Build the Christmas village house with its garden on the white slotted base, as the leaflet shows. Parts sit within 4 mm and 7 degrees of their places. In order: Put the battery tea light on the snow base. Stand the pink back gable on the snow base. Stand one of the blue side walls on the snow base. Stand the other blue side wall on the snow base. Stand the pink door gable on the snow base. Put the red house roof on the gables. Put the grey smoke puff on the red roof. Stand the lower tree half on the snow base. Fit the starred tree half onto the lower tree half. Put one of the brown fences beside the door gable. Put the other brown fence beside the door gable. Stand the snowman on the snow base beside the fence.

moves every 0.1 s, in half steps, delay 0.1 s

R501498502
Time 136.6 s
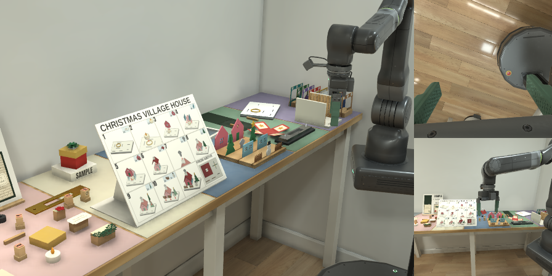C520 R595615616500600500520500598110e655527680

R498498512500494504500
R495498524502482510500
R491496551502476514500
R487498579500474515500
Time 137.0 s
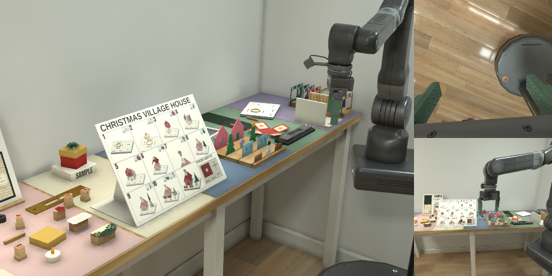C520 R595615619495600501511500599110e657527682

R485496601500474515500
R485496606501476513500
R485496606500480511500
R485498606500482511500
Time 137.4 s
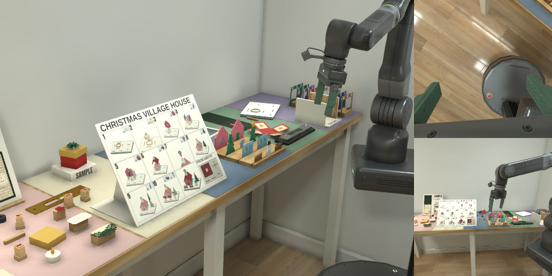C520 R591614643484599498491501600110e667525699

R485498606500484511500
R485498606499486509500
R485496606499486509500
R484496604499484509500
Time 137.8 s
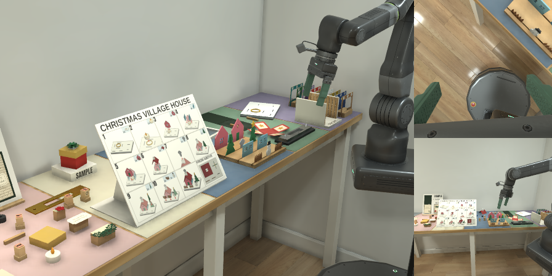C520 R588614664478597495480501598110e676525707

R484498604499486509500
R484498604499486509500
R485498606499486509500
R484498604499486507500
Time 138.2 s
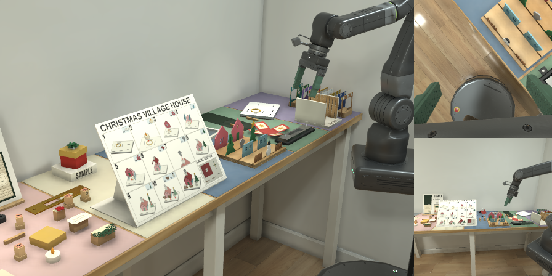C520 R584613689471595490467500594110e687526707

R484496604499486507500
R482496605497486508500
R484498604497486508500
R484498604497486508500
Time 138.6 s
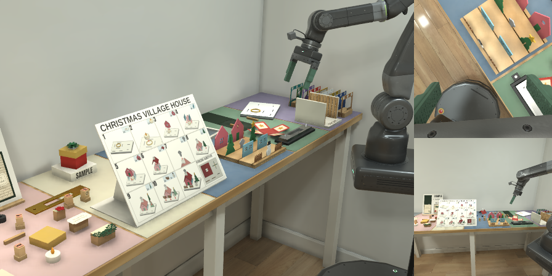C520 R581613712467593484457501590110e684526699

R482498605497486508500
R482498605497484508500
R484498604497482508500
R486496603496480510500
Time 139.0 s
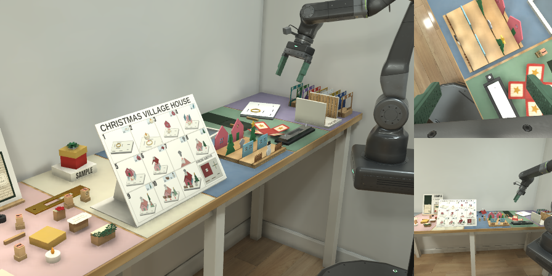C520 R578612732464591477447501585110e674525699

R485496601494478511500
R486496597492476512500
R490496575489474511500
R495496545491474510500
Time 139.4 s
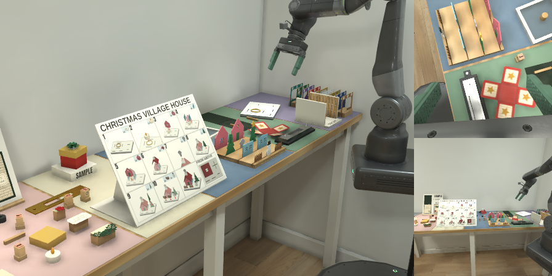C520 R575611756462585463431501572110e655526712

R498498520495482509500
R500498504
hold
R501498497500500500500
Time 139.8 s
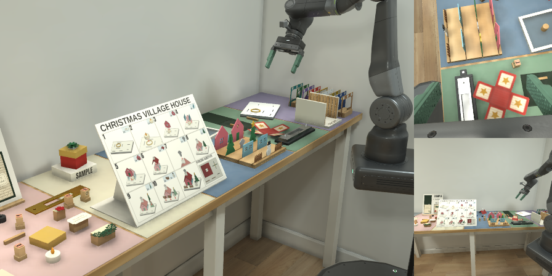C520 R575611759462583458425500567110e652527716

hold
hold
R501500497 B500501500
B501505499
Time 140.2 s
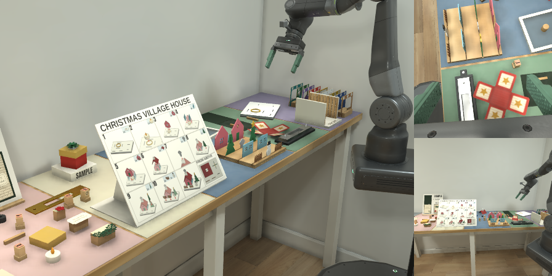C520 R575611759462582458425500567110e652527716

B502510497
B502516495
B503521494
B504525493
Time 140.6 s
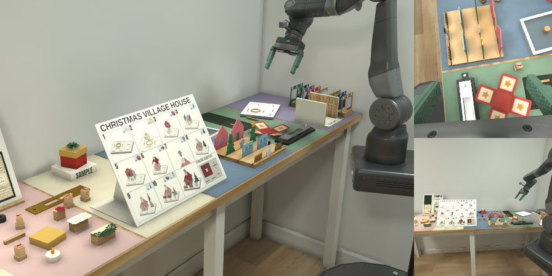C520 R573611754462582458426500567110e650527710

B505529492
B505534490
B506539489
B507543488
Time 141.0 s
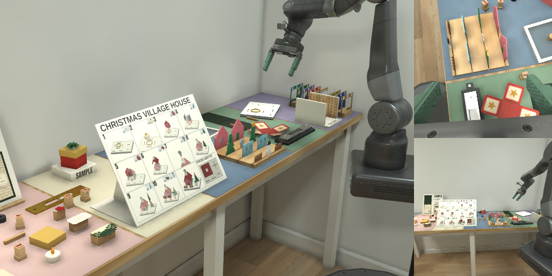C520 R570611743460582459428500570110e645527697

B507546487
B508550485
B509554484
B509557483
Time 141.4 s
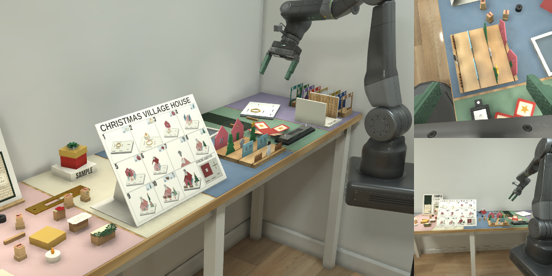C520 R564611727459582461431500573110e637527678

B510560483
B510562482
B511565481
B511567481
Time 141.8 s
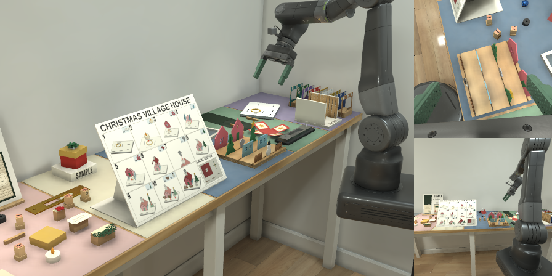C520 R555611708457582464436500576110e625527655

B512569480
B512570480
B512571479
B512572479
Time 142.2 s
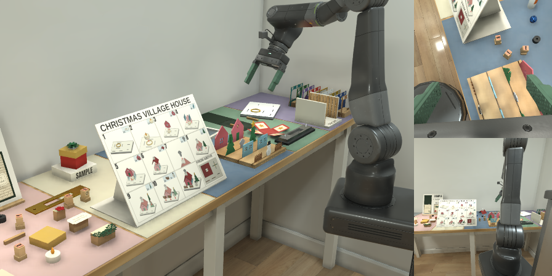C520 R544611687454582466440500580110e611527629

B512573479
B512573479
B512572479
B512571479
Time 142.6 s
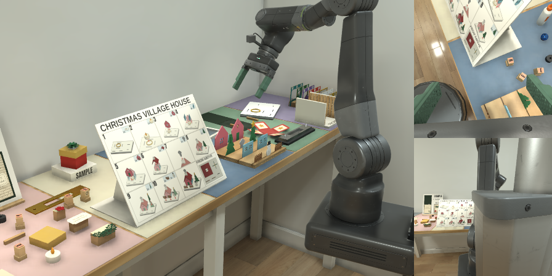C520 R533611668453582469445500584110e599527610

B512570480
B511569480
B511568481
B511566481
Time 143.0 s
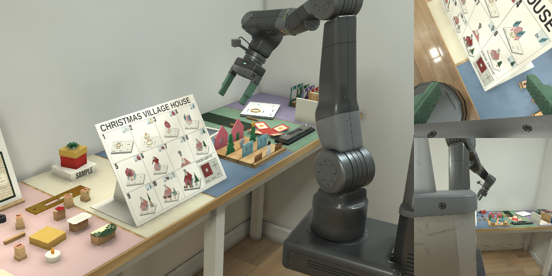C520 R518611646451582473451500587110e577527581

B510563482
B510561482
B510558483
B509555484
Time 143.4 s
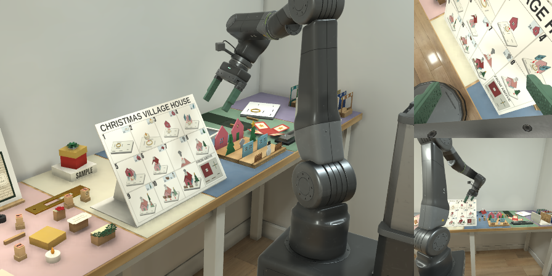C520 R507611631449582475456500590110e565527565

B508551486
B507547486
B507543487
B506539489
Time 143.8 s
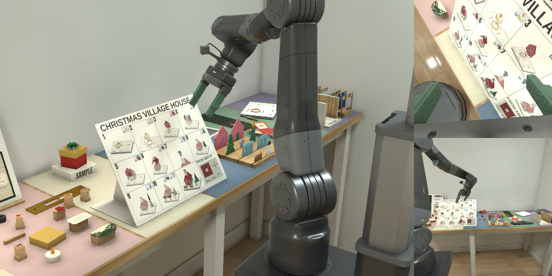C520 R496611618448582477460500591110e550527549

B506535490
B505531491
B504526492
B503521494
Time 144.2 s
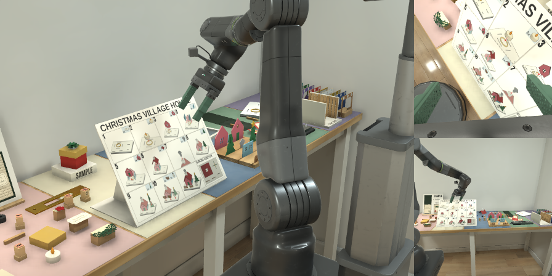C520 R488611610448583479462500593110e540527539

B502516496
B502512497
B501507498
hold
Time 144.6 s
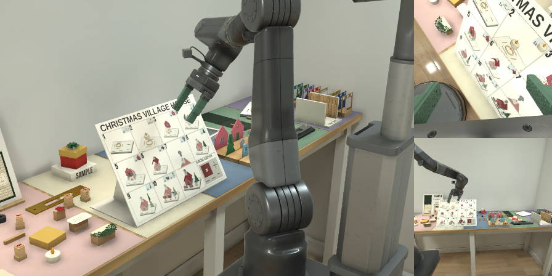C520 R485611606447583480464500593110e534527533

hold
hold
hold
hold
R495508488502510494500
